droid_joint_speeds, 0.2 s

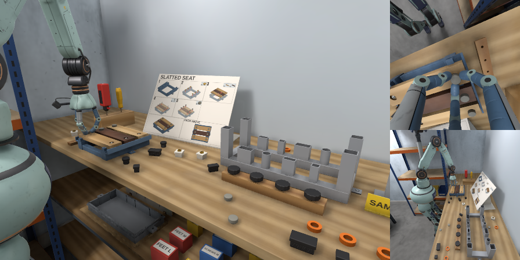R joints -29 27 128 -9 21 -1, 325 183 69, 0 -1 -100, 79 62 -1, 18, tips 0 -16 146, 16 9 146, -15 9 146. Torso joints 307. Base. Camera -114 -726 354, 74 60 -30, 62 -78 -2

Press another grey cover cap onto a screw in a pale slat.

[0.00, 0.00, 0.00, 0.00, 0.00, 0.00, 0.79, 0.000, -0.029, -0.001, 0.016, 0.009, 0.000, -0.017, 0.010, 0.001, 0.000, 0.000, 0.000, 0.00]
